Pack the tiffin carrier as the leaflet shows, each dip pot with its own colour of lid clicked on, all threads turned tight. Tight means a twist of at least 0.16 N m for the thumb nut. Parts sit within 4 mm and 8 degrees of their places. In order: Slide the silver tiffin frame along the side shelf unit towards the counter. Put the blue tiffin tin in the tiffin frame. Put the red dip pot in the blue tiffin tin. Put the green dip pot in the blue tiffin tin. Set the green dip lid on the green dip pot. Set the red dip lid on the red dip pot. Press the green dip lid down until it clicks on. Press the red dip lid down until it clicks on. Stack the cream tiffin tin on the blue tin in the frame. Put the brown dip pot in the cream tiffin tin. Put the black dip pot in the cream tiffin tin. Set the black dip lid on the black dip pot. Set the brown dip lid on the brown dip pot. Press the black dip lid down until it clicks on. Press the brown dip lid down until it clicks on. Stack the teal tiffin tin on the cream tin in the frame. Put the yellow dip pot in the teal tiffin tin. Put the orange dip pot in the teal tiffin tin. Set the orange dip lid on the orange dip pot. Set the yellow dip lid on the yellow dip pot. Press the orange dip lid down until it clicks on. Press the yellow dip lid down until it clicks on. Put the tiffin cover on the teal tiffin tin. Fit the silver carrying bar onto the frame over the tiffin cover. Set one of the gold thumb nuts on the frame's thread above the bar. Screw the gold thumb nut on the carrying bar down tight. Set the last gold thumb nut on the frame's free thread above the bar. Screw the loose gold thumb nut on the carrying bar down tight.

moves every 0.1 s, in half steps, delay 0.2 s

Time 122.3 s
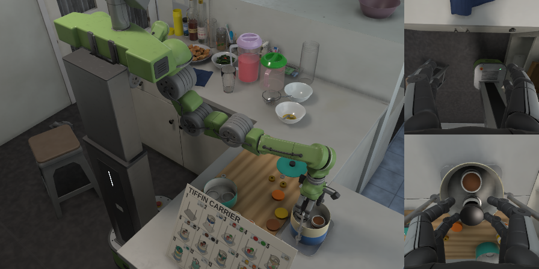C541 R582779465499600500436499423059t519462647i518537646m482532648r482468648e518722508 L438774691500600500577500436126t518574647i518426647m482426647r482574647e402738628

R498536498
R498528498
R496516501
R498502500500500498500
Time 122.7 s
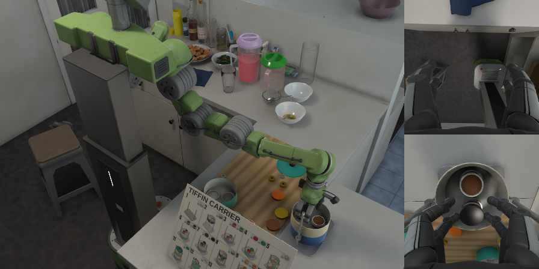C541 R582785465499600500436499423059t519462647i518537646m482532648r482468648e519725508 L438774691500600500577500436126t518574647i518426647m482426647r482574647e402738628

R496498501
hold
Rm500505500r500495500
Rm500506500r500494500
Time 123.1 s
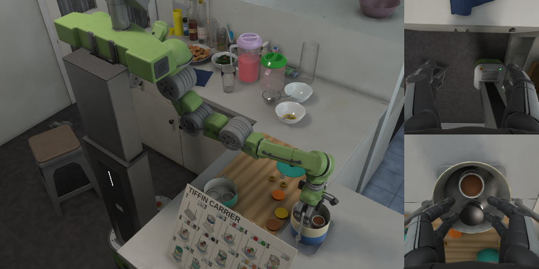C541 R582786465500600500436500423059t519462647i518537646m482532648r482468648e518726508 L438774691500600500577500436126t518574647i518426647m482426647r482574647e402738628

Rm500506500r500494500
Rm500504500r500496500
Rm500501499r500497499
R498498500
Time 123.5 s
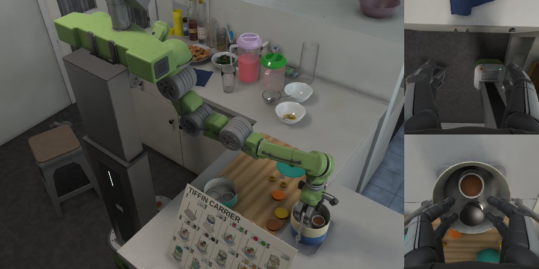C541 R582787465500600500436500423059t519462647i518537646m482538648r482463648e518726508 L438774691500600500577500436126t518574647i518426647m482426647r482574647e402738628

Rr500497499
Rr500498499
Rr500499499
hold
Rr500500501
Rr500502501
hold
R498494500r500502501
R498476498r500500501
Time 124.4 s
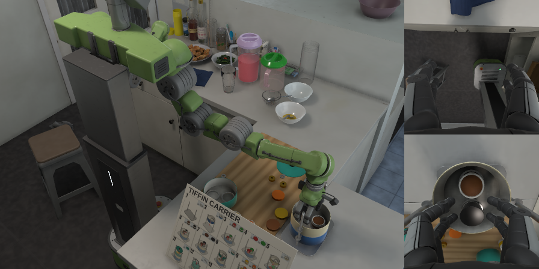C541 R582787465500600500436500423059t519462647i518537646m482538648r482463648e518726508 L438774691500600500577500436126t518574647i518426647m482426647r482574647e402738628

R494454501500504500500r500499500
R481444509500520500500r500499499
R465448520500542500500m500500499r500498499
R443462523500564500500
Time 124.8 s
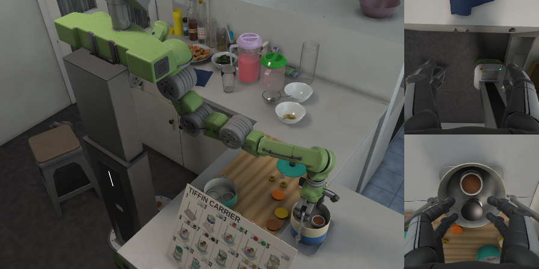C541 R581779465500600500432500427059t519462647i518537646m482538648r482464648e517724509 L438774691500600500577500436126t518574647i518426647m482426647r482574647e402738628

R426476520502580502500r500499499
R417490515502588502500
R416500509502590502500
R418510507502590502500
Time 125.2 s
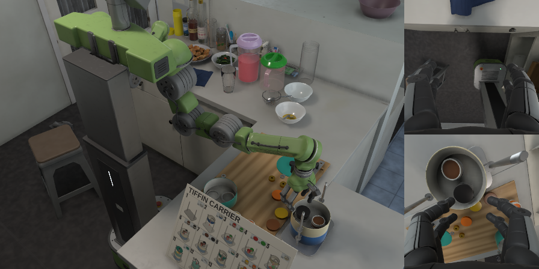C541 R570774469501600500407501463059t519462647i518537646m482537647r482462647e510727513 L438774691500600500577500436126t518574647i518426647m482426647r482574647e402738628

R421518502502592502500
R431532499502592502500
R442544495502590502500
R458564491503590504500
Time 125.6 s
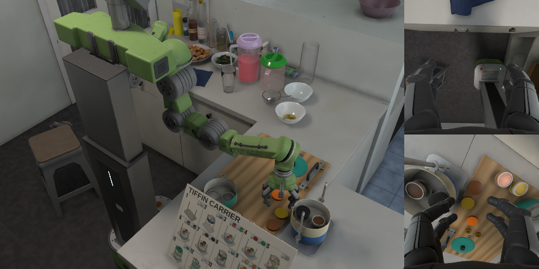C541 R553777470501600500406501533059t519462647i518537646m482537647r482462647e496736518 L438774691500600500577500436126t518574647i518426647m482426647r482574647e402738628

R476578488500586502500
R493582483500570502500
R503574483500550500500
R506552485500530500500
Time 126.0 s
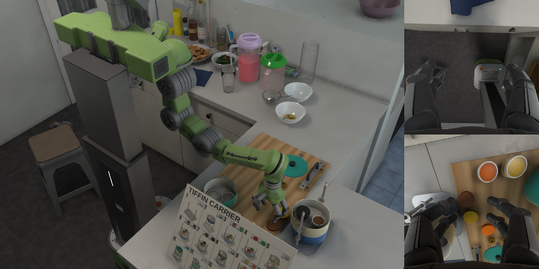C541 R547792468500600500440500580059t519462647i518537646m482537647r482462647e493748519 L438774691500600500577500436126t518574647i518426647m482426647r482574647e402738628

R503532491498516498500
R499512496498506498500
hold
hold
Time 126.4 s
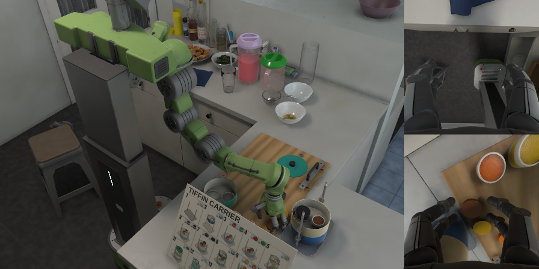C541 R549800466500600500453500588059t519462647i518537646m482537647r482462647e494752518 L438774691500600500577500436126t518574647i518426647m482426647r482574647e402738628

hold
R498514500
R498528500
R496530501
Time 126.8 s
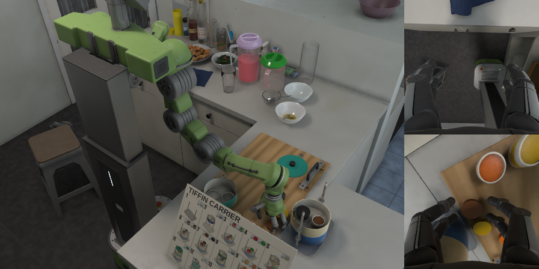C541 R548800466500600500453500588059t519462647i518537646m482537647r482462647e494752518 L438774691500600500577500436126t518574647i518426647m482426647r482574647e402738628

R498520498
R498510498
R498502500
hold
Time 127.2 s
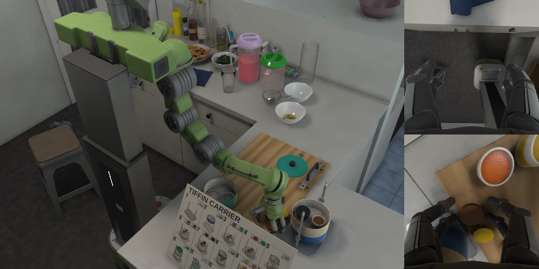C541 R548806466500600500453500588059t519462647i518537646m482537647r482462647e493755518 L438774691500600500577500436126t518574647i518426647m482426647r482574647e402738628

hold
Rm500495500r500505500
Rm500497501r500503501
hold
Rm500497501r500503501
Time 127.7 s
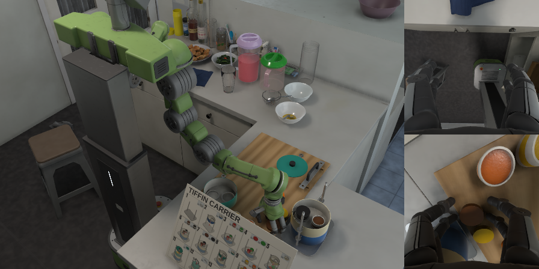C541 R548806466500600500453500588059t519462647i518537646m482536647r482464647e493755518 L438774691500600500577500436126t518574647i518426647m482426647r482574647e402738628

Rm500496500
Rm500496500r500504500
Rm500496500r500504500
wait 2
R498488500
R498476500
R498466498
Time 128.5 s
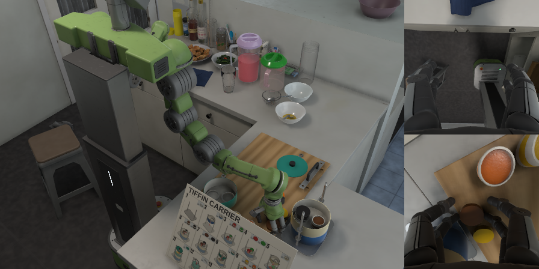C541 R548805466500600500453500588059t519462647i518537646m482532648r482467648e493755518 L438774691500600500577500436126t518574647i518426647m482426647r482574647e402738628

R498464500
R498474500
hold
R496498501
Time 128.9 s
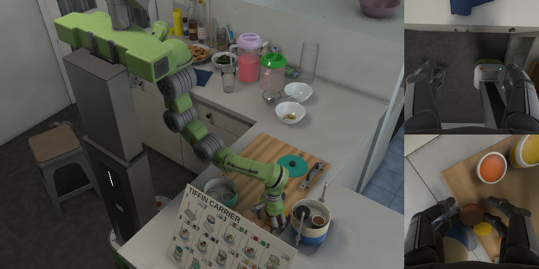C541 R548799466500600500453500588059t519462647i518537646m482532648r482468648e494753518 L438774691500600500577500436126t518574647i518426647m482426647r482574647e402738628

hold
R498494500500502500500
R501474508500510500500
R506448515500522500500
R514418522500536500500e512456502 Le500502500
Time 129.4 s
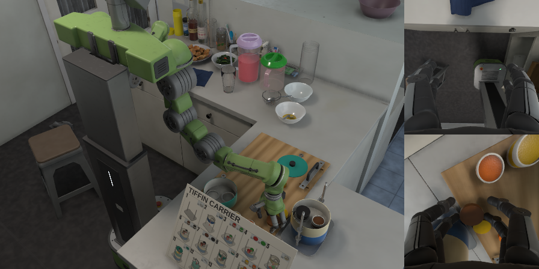C541 R548798466500600500454500589059t519462647i518537646m482532648r482468648e494752518 L438774691500600500577500436126t518574647i518426647m482426647r482574647e402738628

R526400526502550500500
R548402523502560500500
R571424515502566500500
R595446497500572500500
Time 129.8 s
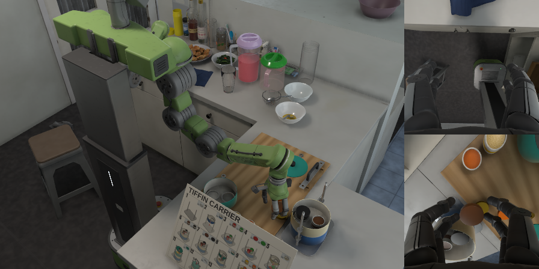C541 R554779471500600500486500599059t519462647i518537646m482532648r482468648e498742517 L438774691500600500577500436126t518574647i518426647m482426647r482574647e402738628

R607468483500578500500
R607486463500580500500
R599502448500574498500
R575518448499556496500
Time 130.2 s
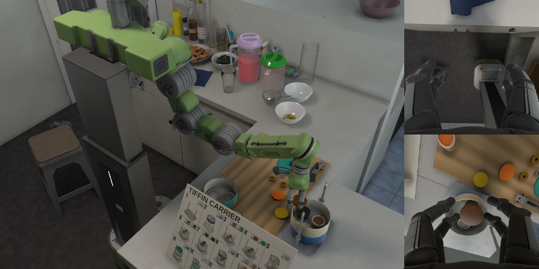C541 R573772470499600500532500595059t519462647i518537646m482532648r482468648e511736512 L438774691500600500577500436126t518574647i518426647m482426647r482574647e402738628

R546530460499536496500
R521532478497518496500
R505524491
R498514498
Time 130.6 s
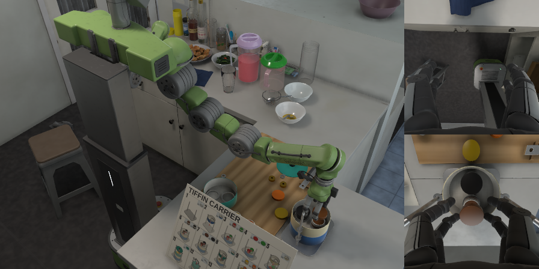C541 R587777460498600501564500577059t519462647i518537646m482532648r482468648e526730503 L438774691500600500577500436126t518574647i518426647m482426647r482574647e402738628

hold
hold
R496500499
R496502499500500498500
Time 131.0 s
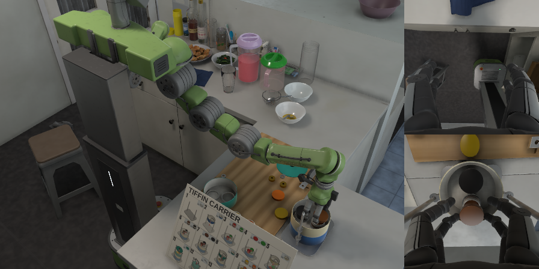C541 R587779460500600500564500577059t519462647i518537646m482532648r482468648e525732503 L438774691500600500577500436126t518574647i518426647m482426647r482574647e402738628

R496514501
R494528503
R495534505
R496530503
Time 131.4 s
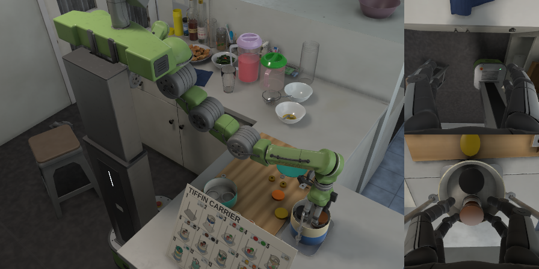C541 R587782460500600500564500576059t519462647i518537646m482532648r482468648e525733503 L438774691500600500577500436126t518574647i518426647m482426647r482574647e402738628

R498516500
hold
hold
hold
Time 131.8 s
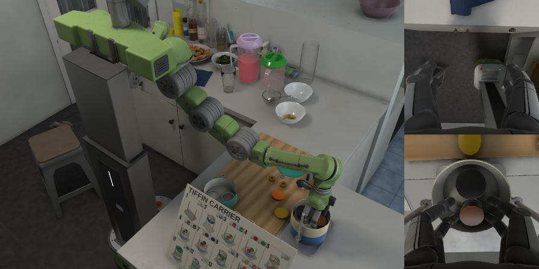C541 R587787460500600500564500577059t519462647i518537646m482532648r482468648e524735504 L438774691500600500577500436126t518574647i518426647m482426647r482574647e402738628

hold
Rm500505500r500495500
Rm500506500
Rm500506500r500494500
Rm500506500r500497500
Rm500506500
hold
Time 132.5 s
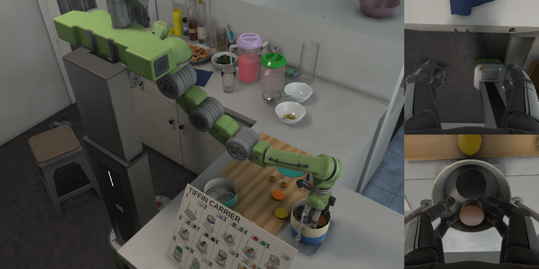C541 R587787460500600500564500576059t519462647i518537646m482536648r482464648e524735504 L438774691500600500577500436126t518574647i518426647m482426647r482574647e402738628

R498500500r500499500
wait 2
R498486500r500500499
R498474500
R498472498m500498500r500501500
R496478499r500499500
Rm500497499
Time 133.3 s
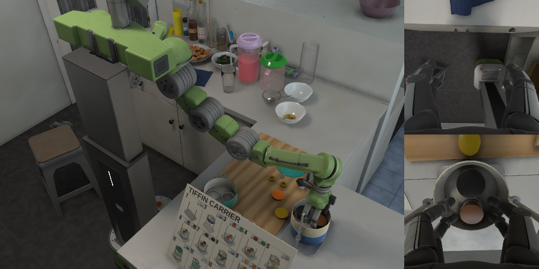C541 R587784460500600500564500576059t519462647i518537646m482541648r482464647e524734504 L438774691500600500577500436126t518574647i518426647m482426647r482574647e402738628

R496494501
hold
hold
R493498505t500506500i500495500m500494499r500506499
R485498510t500511500i500489500m500488499r500512499
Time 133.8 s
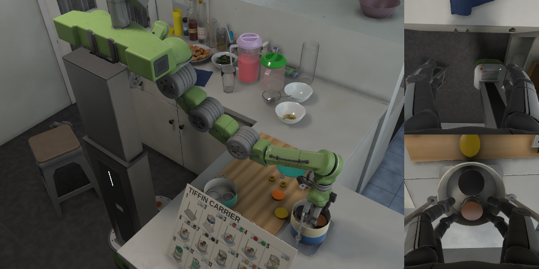C541 R587782460500600500564500576059t519462647i518537646m482538647r482463647e524734504 L438774691500600500577500436126t518574647i518426647m482426647r482574647e402738628

R482498513t500512500i500488500m500488500r500513499
R482498511t500512500i500488500m500488500r500512500
R483498511t500512500i500488500m500489500r500512500
R484500513t500511500i500488500m500488500r500511500
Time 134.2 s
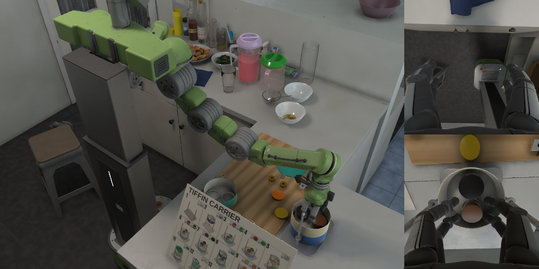C541 R585782462501600500564500576038t519473647i518527646m482527646r482474646e522737505 L438774691500600500577500436126t518574647i518426647m482426647r482574647e402738628

R484500513t500506498i500491498m500491498r500509498
R484500513t500502500i500499500m500499500r500501500
R483498511t500501500i500499500m500499500r500501500
R482500511t500510497i500487495m500487495r500513495
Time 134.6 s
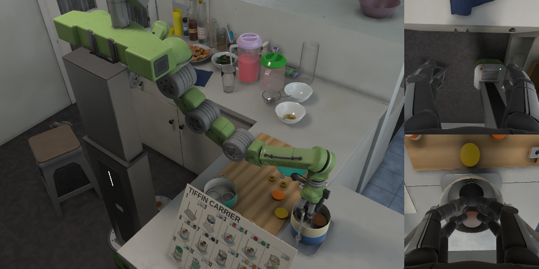C541 R582782464501600500564500577015t519485646i518516646m482516646r482485646e520739507 L438774691500600500577500436126t518574647i518426647m482426647r482574647e402738628

R483504511t500501501i500499501m500499501r500501501
R487510510t500504498i500495498m500494498r500506498
R491518506t500496502i500506503m500505503r500494503
R496522501
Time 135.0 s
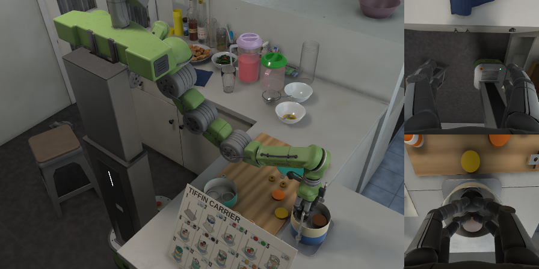C541 R579782467501600500564500576002t519490645i518509644m482509644r482492644e518742509 L438774691500600500577500436126t518574647i518426647m482426647r482574647e402738628

R498522500
R496526501t500497502m500504502
Rt500496502i500504502r500496502
Rm500505502r500495502
